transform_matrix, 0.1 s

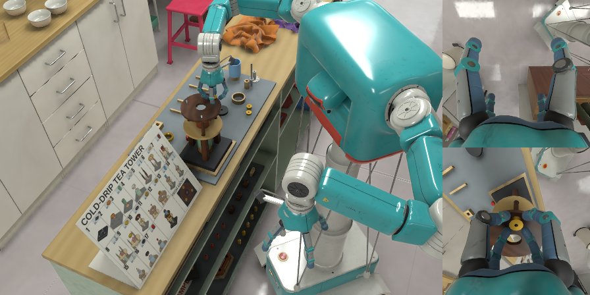R 372 -289 1067, 0 1 -100, 42 91 1, 31, tips 0 -22 123, 22 0 123, 0 23 123, -22 0 123. L 405 398 1213, 0 0 -100, 0 -100 0, 126, tips 0 73 123, 73 0 123, 0 -73 123, -73 0 123. Base. Camera 710 884 2118, -20 -65 -73, -94 34 -5
right matrix: -0.910 0.416 0.000 0.372 0.416 0.910 0.006 -0.289 0.002 0.005 -1.000 1.067; gripper: 0.031; thumb: 0.000 -0.022 0.123; index: 0.022 0.000 0.123; middle: 0.000 0.023 0.123; ring: -0.022 0.000 0.123
left matrix: 1.000 0.001 -0.004 0.405 0.001 -1.000 0.001 0.398 -0.004 -0.001 -1.000 1.213; gripper: 0.126; thumb: 0.000 0.073 0.123; index: 0.073 0.000 0.123; middle: 0.000 -0.073 0.123; ring: -0.073 0.000 0.123
base: 0.000 0.000 0.000

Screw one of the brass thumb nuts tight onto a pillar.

right matrix: -0.995 -0.095 0.004 0.372 -0.095 0.995 0.008 -0.289 -0.005 0.007 -1.000 1.068; thumb: 0.000 -0.021 0.123; middle: 0.000 0.022 0.123; ring: -0.021 0.000 0.123
